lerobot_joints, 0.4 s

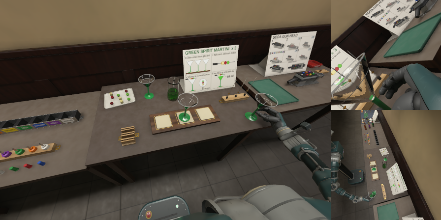R joints -26 60 16 58 11 35 139, 437 -660 886, 86 48 -14, 49 -87 0, 22, tips 15 29 124, 24 65 125, 6 66 125, -10 40 65, -21 39 59. Torso joints 696. Base. Head -13 49. Camera 126 -24 1414, 64 -14 -76, -22 -98 0
{"j1.pos": -26.5, "j2.pos": 60.3, "j3.pos": 15.5, "j4.pos": 58.0, "j5.pos": 10.6, "j6.pos": 35.3, "j7.pos": 139.2, "grip.pos": 23, "thumb_x.pos": 15.0, "thumb_y.pos": 28.6, "thumb_z.pos": 123.5, "index_x.pos": 23.7, "index_y.pos": 64.8, "index_z.pos": 124.9, "middle_x.pos": 6.4, "middle_y.pos": 66.0, "middle_z.pos": 124.6, "ring_x.pos": -10.0, "ring_y.pos": 39.9, "ring_z.pos": 65.2, "little_x.pos": -21.4, "little_y.pos": 39.0, "little_z.pos": 59.0, "t1.pos": 695.8, "forward.pos": 0.0, "left.pos": 0.0, "turn_left.pos": 0.0, "pan.pos": -12.7, "tilt.pos": 49.3}

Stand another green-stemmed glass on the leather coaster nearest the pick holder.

{"j1.pos": -25.5, "j2.pos": 60.3, "j3.pos": 14.8, "j4.pos": 58.5, "j5.pos": 10.5, "j6.pos": 34.3, "j7.pos": 138.9, "grip.pos": 23, "thumb_x.pos": 15.0, "thumb_y.pos": 28.2, "thumb_z.pos": 124.4, "index_x.pos": 23.6, "index_y.pos": 64.3, "index_z.pos": 125.8, "middle_x.pos": 6.4, "middle_y.pos": 65.1, "middle_z.pos": 125.5, "ring_x.pos": -9.8, "ring_y.pos": 40.5, "ring_z.pos": 66.2, "little_x.pos": -21.0, "little_y.pos": 39.0, "little_z.pos": 59.0, "t1.pos": 695.8, "forward.pos": 0.2, "left.pos": -0.1, "turn_left.pos": 0.0, "pan.pos": -12.8, "tilt.pos": 49.3}
